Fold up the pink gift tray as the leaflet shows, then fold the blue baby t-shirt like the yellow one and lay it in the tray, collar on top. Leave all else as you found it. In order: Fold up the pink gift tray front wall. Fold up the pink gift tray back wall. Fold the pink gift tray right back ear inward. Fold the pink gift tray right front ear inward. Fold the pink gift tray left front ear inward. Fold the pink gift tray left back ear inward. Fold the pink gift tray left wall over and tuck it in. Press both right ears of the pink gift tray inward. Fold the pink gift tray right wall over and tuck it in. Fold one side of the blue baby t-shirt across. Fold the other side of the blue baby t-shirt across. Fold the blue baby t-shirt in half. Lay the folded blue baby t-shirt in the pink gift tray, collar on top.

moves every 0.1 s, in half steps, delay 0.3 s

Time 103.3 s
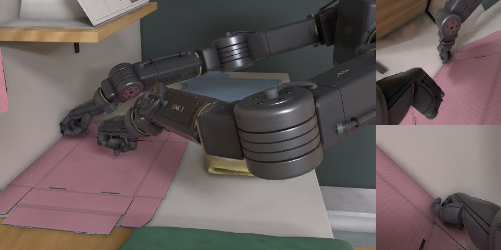C522 R426613504481598503403481515000t537566578i512575599m505536563r492534556l482533551e526564530 L458600456474595520574533441000t518463568i515460604m505463562r492467556l481468550e523553369

Rt511475515
Rt513474512
Rt511471511
Rt510470510
Rt510470508
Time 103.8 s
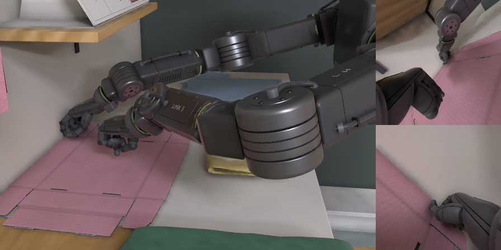C522 R426612504480598502403480515000t546554587i512575600m505536563r492534556l482533551e526563530 L458600456474595520574533441000t518463568i515460604m505463562r492467556l481468550e523553369

Rt510472507
Rt510474505
Rt509477504
Rt508481502
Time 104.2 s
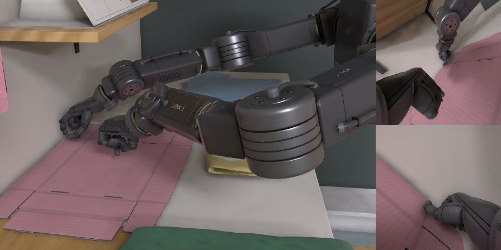C522 R426611504480598501403480516000t552547587i513575600m505536563r492534556l482533551e526563530 L458600456474595520574533441000t518463568i515460604m505463562r492467556l481468550e523553369

Rt507484500
Rt506487499
Rt506488498
R502508497t507486497 L502500501
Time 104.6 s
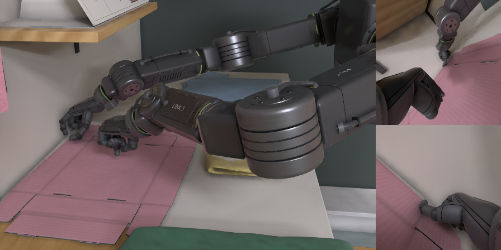C522 R426612504480598501403480516004t560539584i512575600m505536563r492534556l482533551e526563530 L458600456474595520574533441000t518463568i515460604m505463562r492467556l481468550e523553369

R503506492t509485498 L500502503
R502506487t510484498
R501504483t512482498 L499504504
R500504480t512480497 L498506503
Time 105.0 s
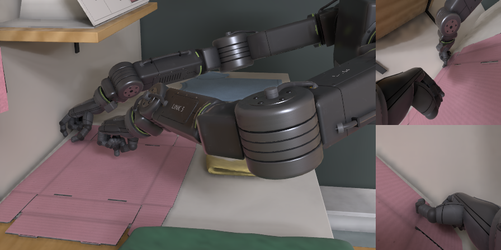C522 R426612504480598502403480515012t567531579i512575599m505536563r492534556l482533551e526564529 L458600456474595520574533441000t518463568i515460604m505463562r492467556l481468550e523553369

R500504480t511481495 L496506505
R500502477503500500500t509483494 L496506505
R500502477t506492496 L498506506
R501498476t504496496 L498508506
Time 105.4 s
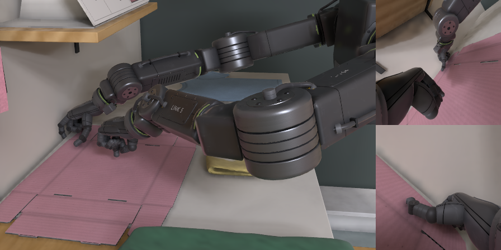C522 R425613501481598502403481515030t582513574i512575599m505536563r492534556l482533551e526563526 L457601457474595520574533441000t518463568i515460604m505463562r492467556l481468550e523554370

R500498477t503501496 L498508506
R500498477t503501496 L498506506
R500498477 L498506506
R500498477 L498506506
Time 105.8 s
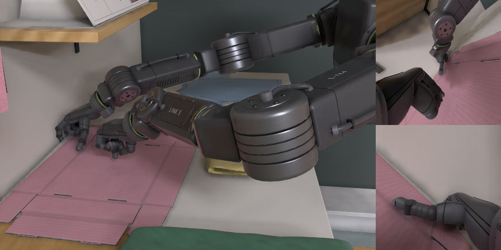C522 R425613497481598503403481515039t588504568i512575599m505536563r492534556l482533551e525563521 L456603457475595520574533441000t518463568i515460604m505463562r492467556l481468550e522555371

R501498478t501501498 L498506506
R502498481t501501497 L498506506
R502498481 L498506506
R502498487 L499504504
